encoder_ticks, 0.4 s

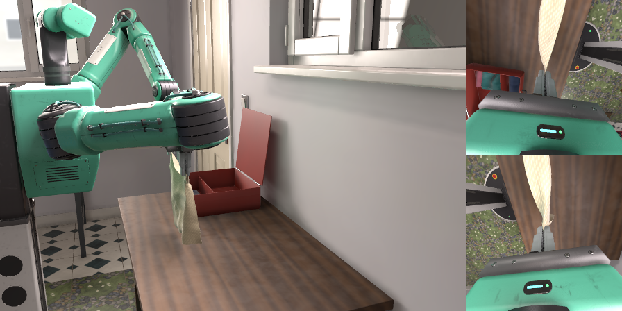R joints 102 51 -93 136 100 -81 -4, 386 -152 287, 0 14 -99, 100 0 0, 3. L joints 144 21 -135 132 126 -41 -14, 389 74 301, 1 -15 -99, -100 0 -1, 2. Torso joints 685. Base. Camera 130 -1332 618, 32 92 -23, 94 -33 -2
3205,2625,991,3601,3185,1125,1998,3,3685,2289,517,3549,3483,1586,1883,2,685,0,0,2048

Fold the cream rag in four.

3205,2628,989,3600,3186,1126,2036,0,3678,2297,525,3549,3473,1577,1890,0,685,0,0,2048
